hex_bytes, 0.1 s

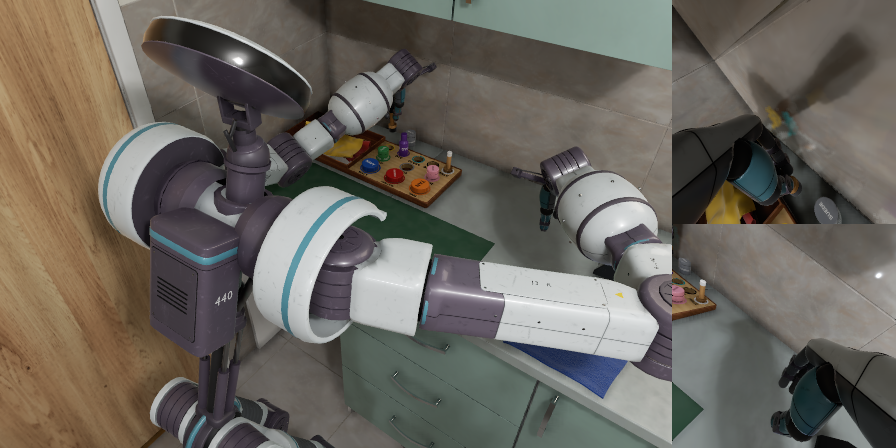R 494 891 1010, 0 100 0, 52 0 85, 40, tips 21 28 153, 30 88 154, 6 88 155. L 150 897 1563, 10 99 5, 49 0 -87, 2, tips 22 -46 153, 30 -65 155, 6 -71 155. Base. Camera 1004, -3 66 75, 100 5 0

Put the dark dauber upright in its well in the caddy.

800800800800800800A9D8008008008008008008008008007BC835778800800800FFF800800800800800800800800800800800800
